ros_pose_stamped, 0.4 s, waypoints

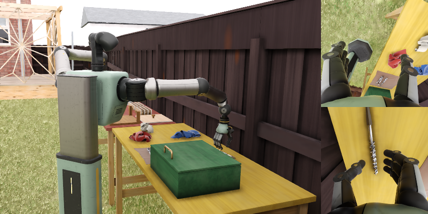R 578 -570 57, 0 0 -100, -79 61 -1, 44, tips 0 -32 145, 23 30 146, 0 30 147, -23 30 146. L 536 342 293, -1 0 -100, 87 -50 -1, 126, tips 0 76 145, 23 -74 147, 0 -74 147, -23 -74 147. Base. Camera -1249 -1018 634, 88 43 -18, 44 -90 1
right_pose: {position: {x: 0.5776, y: -0.5700, z: 0.0566}, orientation: {x: -0.442, y: 0.897, z: -0.003, w: 0.001}}
right_gripper: {position: 0.0437}
right_thumb: {thumb_x: 0.0000, thumb_y: -0.0317, thumb_z: 0.1447}
right_index: {index_x: 0.0230, index_y: 0.0299, index_z: 0.1463}
right_middle: {middle_x: 0.0000, middle_y: 0.0297, middle_z: 0.1466}
right_ring: {ring_x: -0.0230, ring_y: 0.0296, ring_z: 0.1464}
left_pose: {position: {x: 0.5359, y: 0.3421, z: 0.2933}, orientation: {x: -0.865, y: -0.502, z: 0.004, w: 0.002}}
left_gripper: {position: 0.1261}
left_thumb: {thumb_x: 0.0000, thumb_y: 0.0757, thumb_z: 0.1449}
left_index: {index_x: 0.0230, index_y: -0.0740, index_z: 0.1466}
left_middle: {middle_x: 0.0000, middle_y: -0.0740, middle_z: 0.1466}
left_ring: {ring_x: -0.0230, ring_y: -0.0740, ring_z: 0.1466}
base: {forward: 0.0000, left: 0.0000, turn_left: 0.000}

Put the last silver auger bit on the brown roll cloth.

right_pose: {position: {x: 0.5805, y: -0.5693, z: 0.0172}, orientation: {x: -0.453, y: 0.891, z: -0.002, w: 0.000}}
right_gripper: {position: 0.0444}
right_thumb: {thumb_x: 0.0000, thumb_y: -0.0318, thumb_z: 0.1446}
right_index: {index_x: 0.0230, index_y: 0.0300, index_z: 0.1462}
right_middle: {middle_x: 0.0000, middle_y: 0.0304, middle_z: 0.1465}
right_ring: {ring_x: -0.0230, ring_y: 0.0297, ring_z: 0.1464}
left_pose: {position: {x: 0.5359, y: 0.3423, z: 0.2932}, orientation: {x: -0.865, y: -0.502, z: 0.005, w: 0.001}}
base: {forward: 0.0001, left: 0.0001, turn_left: 0.000}
